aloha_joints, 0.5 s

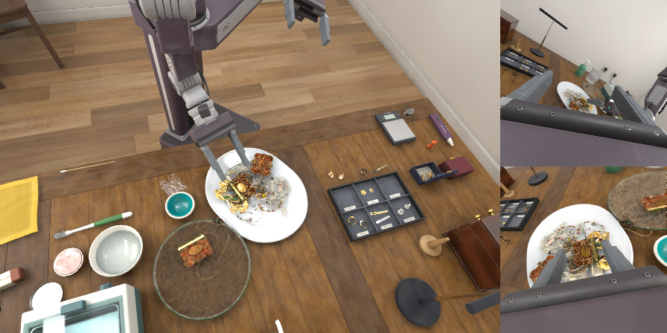R joints 55 62 139 154 72 -8, 374 -442 77, 74 -32 -60, -42 -90 -5, 66. L joints -2 48 147 120 94 10, 385 -52 271, 47 -88 -7, -80 -45 39, 110. Torso joints 669. Camera 538 -773 732, -17 47 -86, 88 47 9
[-0.037, 0.844, 2.561, 2.095, 1.632, 0.168, 1.00, 0.957, 1.085, 2.420, 2.682, 1.250, -0.142, 0.60, 0.669]

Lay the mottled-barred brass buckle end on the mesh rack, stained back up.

[-0.037, 0.844, 2.561, 2.094, 1.633, 0.168, 1.00, 0.964, 1.179, 2.211, 2.639, 1.150, -0.091, 0.15, 0.669]
